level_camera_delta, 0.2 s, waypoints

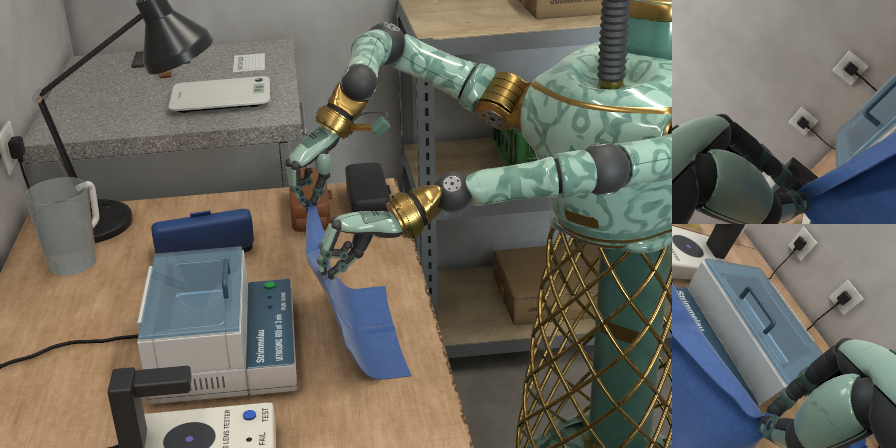R -85 680 1380, -3 100 -8, -91 -7 -40, 0, tips 13 33 103, 14 46 104, 6 37 55. L -53 680 1158, -54 82 -20, 80 57 20, 0, tips 13 -33 104, 14 -46 105, 6 -37 55. Camera 867, -3 47 88, 100 6 0

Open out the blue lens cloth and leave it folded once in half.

R501506500500494501501t500503499i500498499m500500501 L502507500501500499500t500496499i501506498m500500501
